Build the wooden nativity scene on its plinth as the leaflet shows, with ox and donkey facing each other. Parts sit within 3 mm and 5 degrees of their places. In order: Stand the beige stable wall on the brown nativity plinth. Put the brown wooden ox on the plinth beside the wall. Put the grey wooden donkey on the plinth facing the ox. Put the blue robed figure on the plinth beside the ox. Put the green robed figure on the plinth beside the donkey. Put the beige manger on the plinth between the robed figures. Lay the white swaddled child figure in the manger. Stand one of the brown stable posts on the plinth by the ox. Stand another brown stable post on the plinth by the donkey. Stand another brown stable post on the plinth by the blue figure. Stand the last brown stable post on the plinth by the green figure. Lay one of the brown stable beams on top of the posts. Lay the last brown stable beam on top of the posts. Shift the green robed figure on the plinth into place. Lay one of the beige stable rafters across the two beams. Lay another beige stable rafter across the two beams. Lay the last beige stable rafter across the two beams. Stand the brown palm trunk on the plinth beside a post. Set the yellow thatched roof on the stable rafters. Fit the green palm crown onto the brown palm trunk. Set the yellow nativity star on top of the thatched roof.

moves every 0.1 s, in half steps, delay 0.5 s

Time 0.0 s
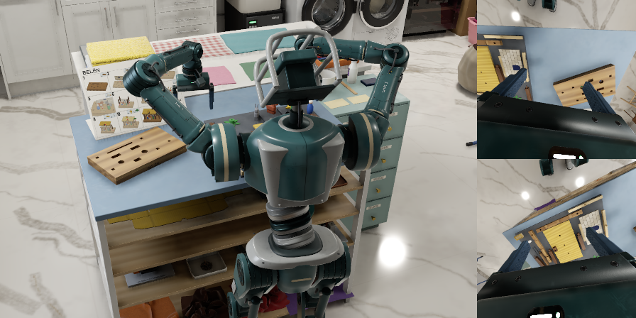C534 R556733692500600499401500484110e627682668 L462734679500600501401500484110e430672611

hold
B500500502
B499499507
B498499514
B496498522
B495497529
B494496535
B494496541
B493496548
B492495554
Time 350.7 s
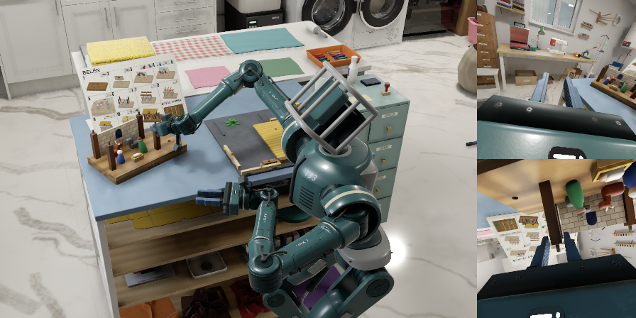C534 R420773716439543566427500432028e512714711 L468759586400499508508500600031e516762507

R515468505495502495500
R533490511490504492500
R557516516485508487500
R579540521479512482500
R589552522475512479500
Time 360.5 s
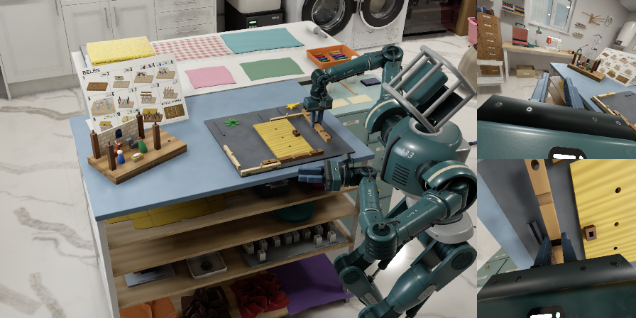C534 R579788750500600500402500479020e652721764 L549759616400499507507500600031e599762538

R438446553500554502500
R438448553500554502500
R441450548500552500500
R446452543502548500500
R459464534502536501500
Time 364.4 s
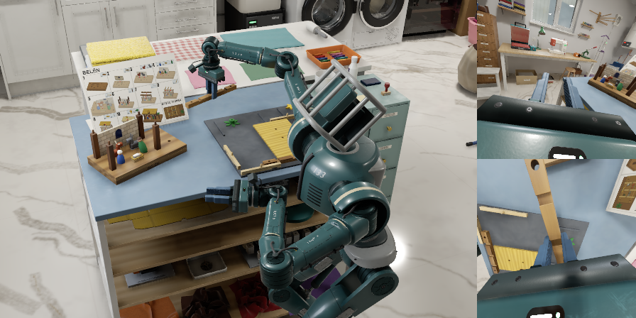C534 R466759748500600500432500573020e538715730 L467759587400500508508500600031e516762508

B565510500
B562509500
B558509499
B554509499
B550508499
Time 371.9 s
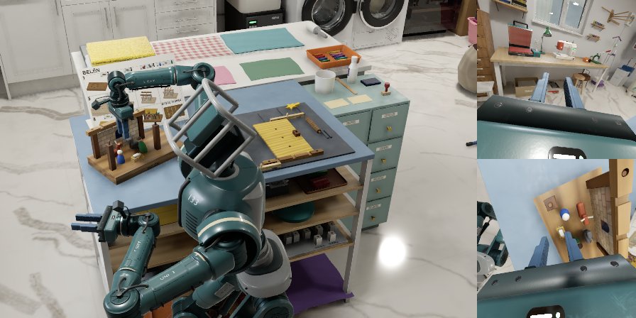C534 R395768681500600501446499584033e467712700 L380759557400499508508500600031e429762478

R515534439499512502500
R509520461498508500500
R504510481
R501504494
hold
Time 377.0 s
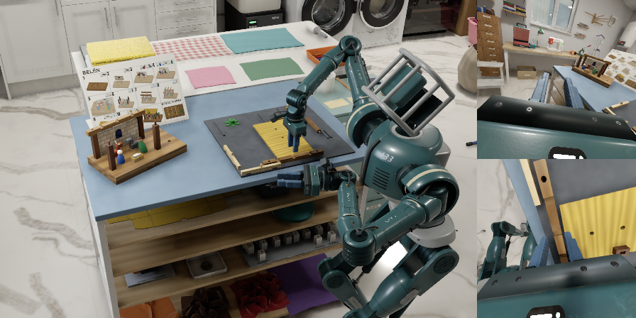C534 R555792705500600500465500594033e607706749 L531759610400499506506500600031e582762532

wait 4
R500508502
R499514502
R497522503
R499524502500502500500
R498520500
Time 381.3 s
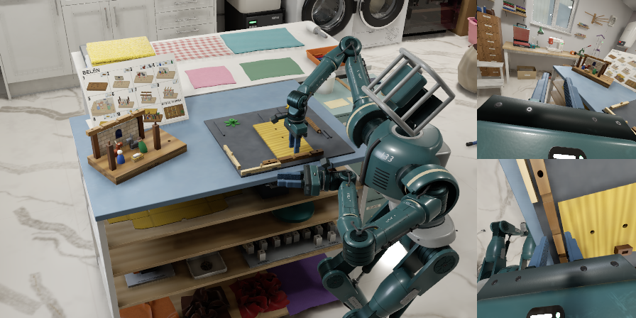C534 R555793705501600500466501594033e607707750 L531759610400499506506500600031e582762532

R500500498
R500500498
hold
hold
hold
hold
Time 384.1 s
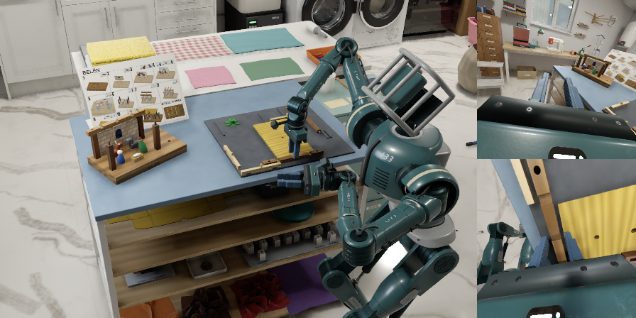C534 R555800705500600500466500594033e604708750 L531759610400499506506500600031e582762532

R500510500
R500500500
hold
hold
hold
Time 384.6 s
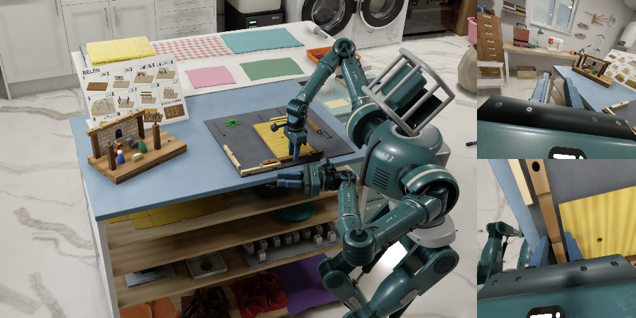C534 R555803705501600500465500594033e602709750 L531759610400499506506500600031e582762532

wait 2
R500494498
R500488498
R500478500
R500470502
R498468500
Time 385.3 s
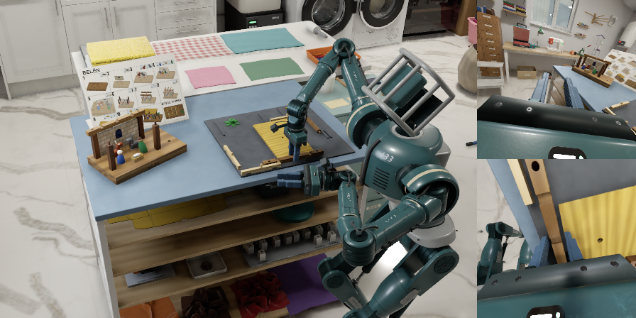C534 R555803705501600500465500594033e602709750 L531759610400499506506500600031e582762532

R498470500
R500476500
R500484500
hold
hold
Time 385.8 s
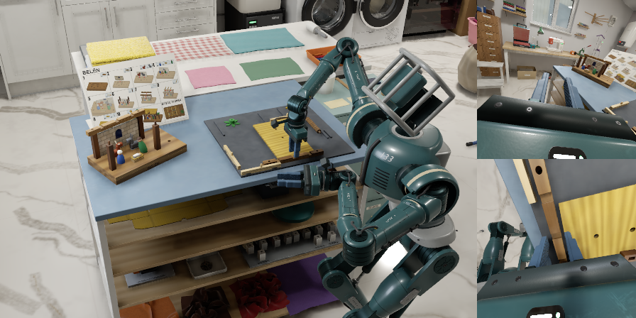C534 R555797705500600500465500594033e604708750 L531759610400499506506500600031e582762532

hold
hold
R502500500500502500500
R501500498
hold
hold
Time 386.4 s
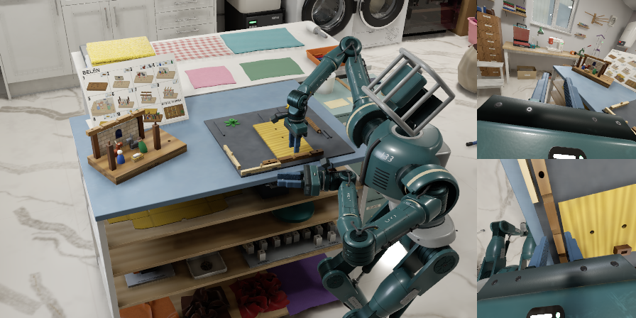C534 R555793705501600500465500594033e607707750 L531759610400499506506500600031e582762532

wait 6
R500508500
R500516502
R500522502
R500524502499498502500
R499520502
R498510500500500500500
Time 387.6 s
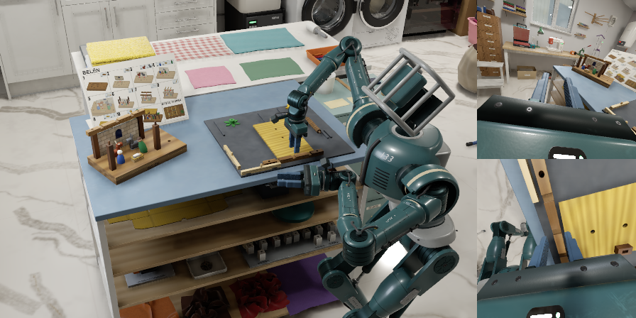C534 R555793705500600500466500594033e607707750 L531759610400499506506500600031e582762532

R500504500
hold
hold
hold
R500502500
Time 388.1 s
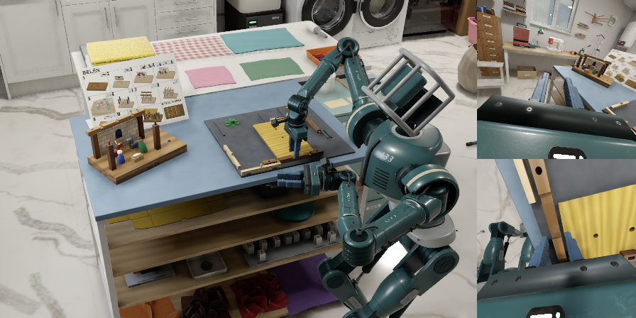C534 R555798705500600499465501594033e605708751 L531759610400499506506500600031e582762532

R500506500
R500508500
R500510500
R500510498
R500510498
R500510500
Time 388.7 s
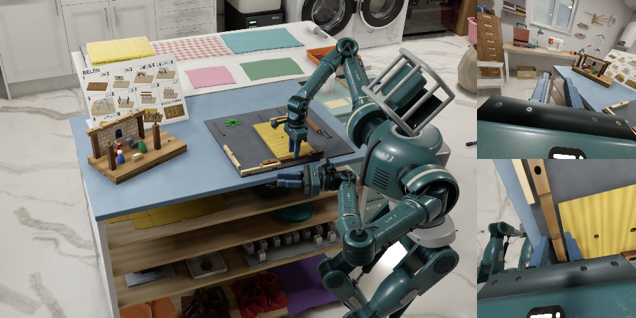C534 R555799705500600500465500594033e604709750 L531759610400499506506500600031e582762532

R500512500
R500510500
R498508500
R500500500
hold
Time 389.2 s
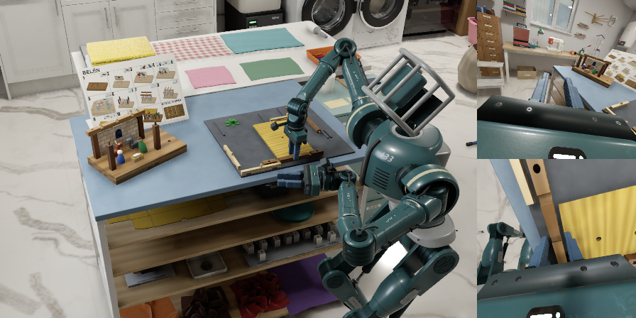C534 R555802705500600500465500594033e602709750 L531759610400499506506500600031e582762532

hold
hold
hold
hold
R500494500
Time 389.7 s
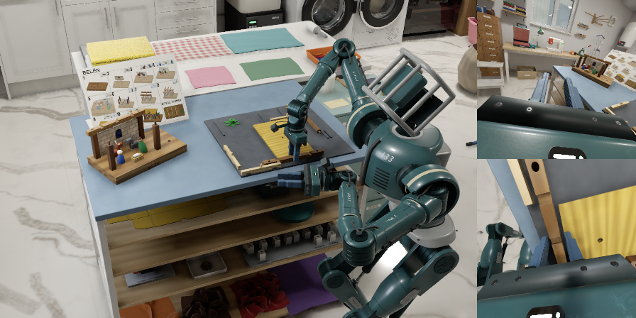C534 R555803705500600500466500594033e602709750 L531759610400499506506500600031e582762532

R500488500
R498478500
R500472500
R500468500
R500468500
R500476500
R500486500
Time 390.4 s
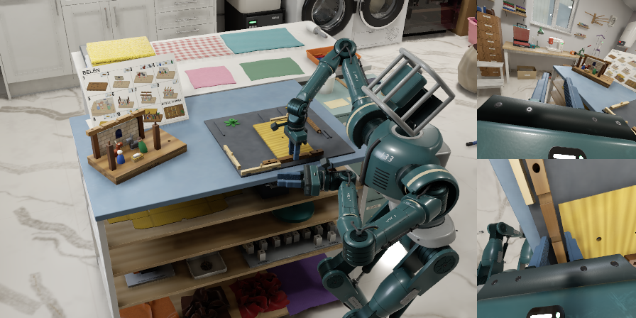C534 R555800705500600499465501594033e604709751 L531759610400499506506500600031e582762532

R500492500
hold
hold
hold
R500502500
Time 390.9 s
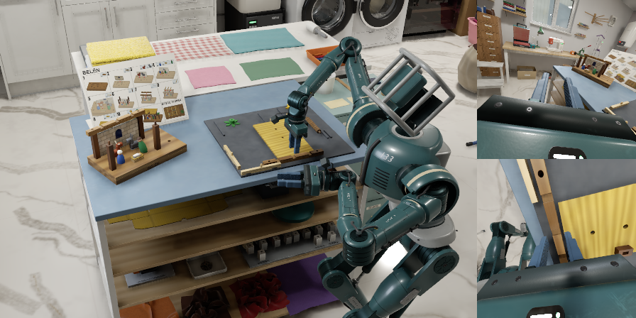C534 R555793705500600499465500594033e607708750 L531759610400499506506500600031e582762532

R500502498502500500500
hold
R501500498
hold
R500500500
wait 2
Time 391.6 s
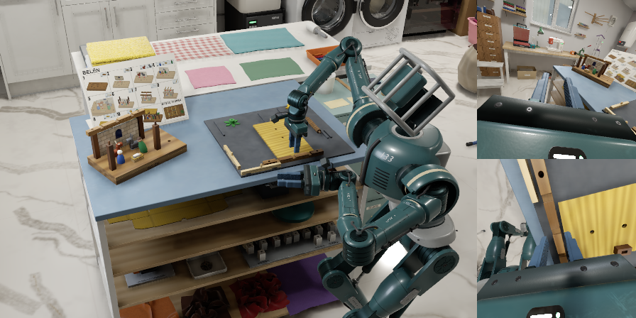C534 R555793705500600500465500594033e607707750 L531759610400499506506500600031e582762532

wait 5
R500508500
R500516502
R500522502
R499524502498500500500
R499518502
R500512500
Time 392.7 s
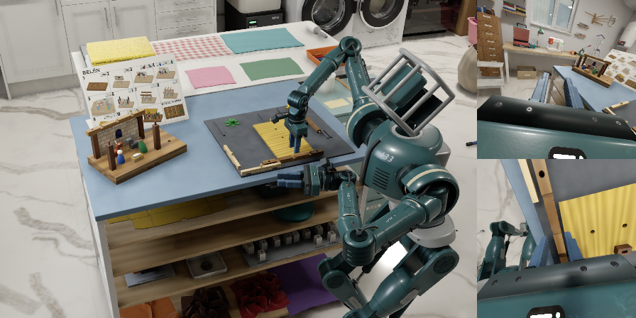C534 R555793705500600500465500594033e607707750 L531759610400499506506500600031e582762532

R500506500
hold
hold
hold
hold
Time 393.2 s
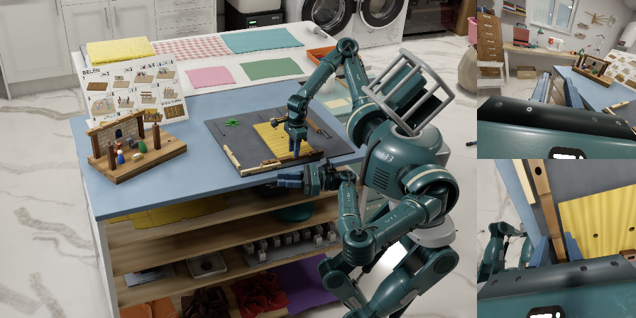C534 R555798705500600499465501594033e605709751 L531759610400499506506500600031e582762532

R500504500
R500508500
R500510500
R500510500
R500510500
R500510500
R500512500
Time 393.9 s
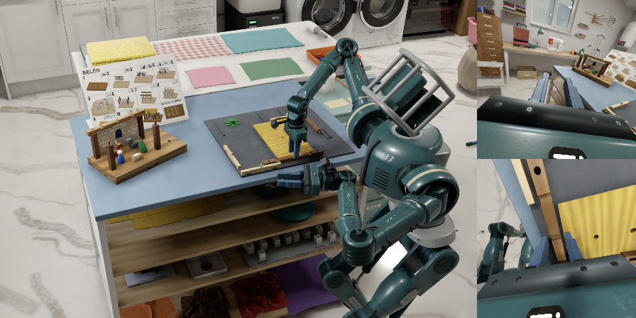C534 R555799705500600500465500594033e604709751 L531759610400499506506500600031e582762532

R500510500
R500508500
R500500500
hold
hold
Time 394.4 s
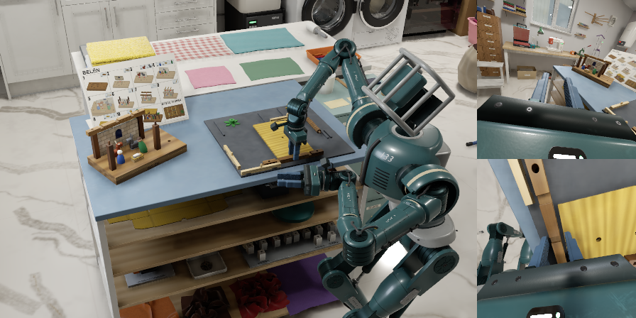C534 R555802705500600499466501594033e602710751 L531759610400499506506500600031e582762532

hold
hold
hold
R500494500500500498500
R501488498
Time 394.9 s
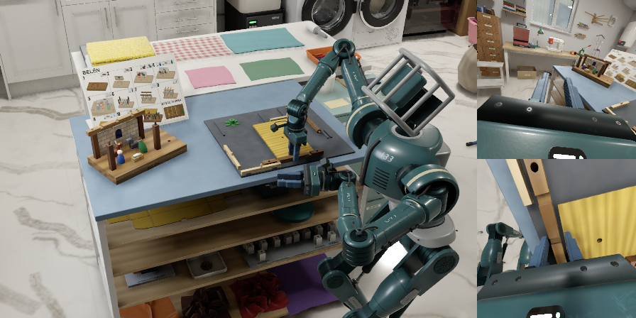C534 R555803705500600500465500594033e602710751 L531759610400499506506500600031e582762532

R500478498
R500472500
R500468500
R502470500
R500476500
R500484500
R500492500
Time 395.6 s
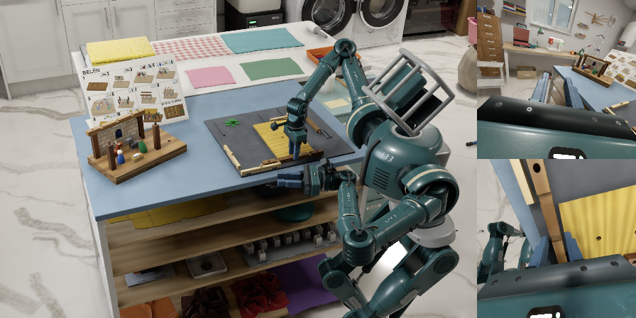C534 R555799705501600499465501594033e604709751 L531759610400499506506500600031e582762532

hold
hold
hold
R500502498502500500500
R501502498502500501500
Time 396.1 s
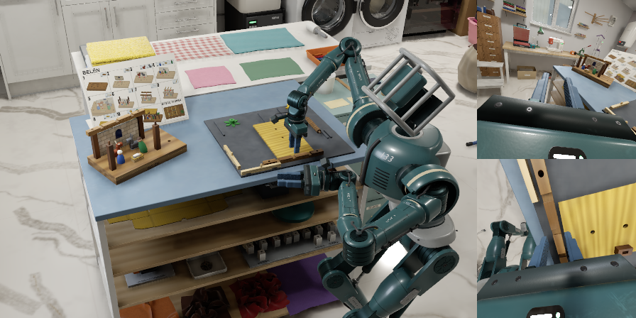C534 R555793705501600499466501594033e607708751 L531759610400499506506500600031e582762532

hold
hold
hold
hold
hold
hold
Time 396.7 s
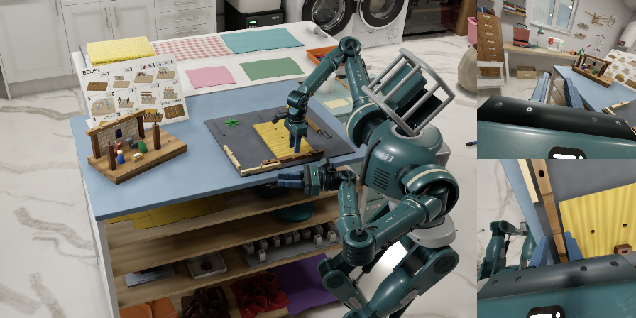C534 R555793705501600500465500594033e607707750 L531759609400499506506500600031e582762532

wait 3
R498508500
R498516500
R499522502498500500500
R500524502
R500518500
R500512500
hold
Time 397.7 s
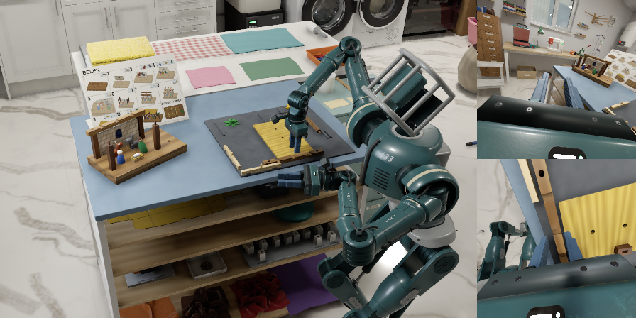C534 R555794705500600500466500594033e606708750 L531759610400499506506500600031e582762532

R500502500
hold
hold
R500502500
R500506500
